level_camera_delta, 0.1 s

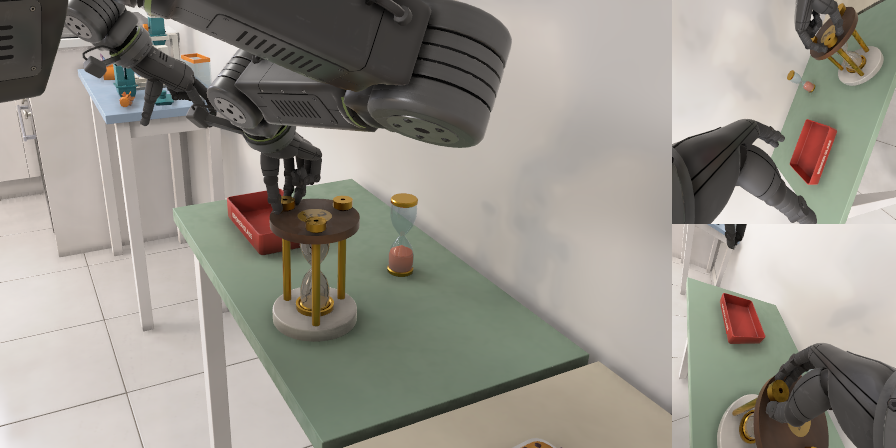R -64 359 841, 0 100 1, 45 -1 90, 24, tips 13 20 104, 20 57 105, 5 57 105, -8 34 55, -18 33 50. L -244 304 1027, -3 95 31, -100 0 -9, 81, tips 13 11 103, 20 -89 104, 5 -89 105, -8 -34 56, -18 -32 50. Base. Camera 533, 0 42 91, 100 -1 0

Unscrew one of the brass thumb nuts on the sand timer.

R500501501500496500497t500503500i499500500m500499500r500500499l500500500 L500500500t500500500i500500500m500500500r500499499l500500500 B500500500
